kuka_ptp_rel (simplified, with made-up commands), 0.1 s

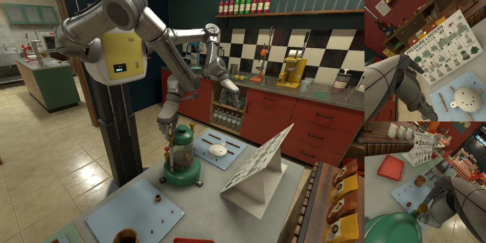R joints 111 18 -128 94 -80 71 -18, 521 -74 282, 0 0 -100, 26 -97 0, 11, tips 16 32 134, 17 70 135, 7 48 68, -11 46 60. L joints 64 85 -96 127 25 -48 90, 569 351 300, 0 0 -100, -100 -1 0, 72, tips 9 9 133, 17 -110 135, 7 -47 80, -11 -43 72. Torso joints 910. Base. Camera 980 -506 700, -59 65 -48, 74 67 0

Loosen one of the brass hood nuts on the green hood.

R: PTP_REL {A1 -0.70, A2 0.23, A3 0.24, A4 -1.50, A5 2.23, A6 1.18, A7 0.48}
R: GRIP(0.0)
R: SET_thumb({thumb_x 0.0, thumb_y -6.1, thumb_z 1.0})
R: SET_index({index_x -1.0, index_y 5.1, index_z 1.0})
L: PTP_REL {A1 -1.32, A2 -1.04, A3 0.03, A4 -0.87, A5 -1.56, A6 -0.28, A7 0.63}
L: GRIP(58.3)
L: SET_thumb({thumb_x 1.1, thumb_y -4.0, thumb_z 0.2})
L: SET_index({index_x 0.8, index_y 3.7, index_z 0.4})
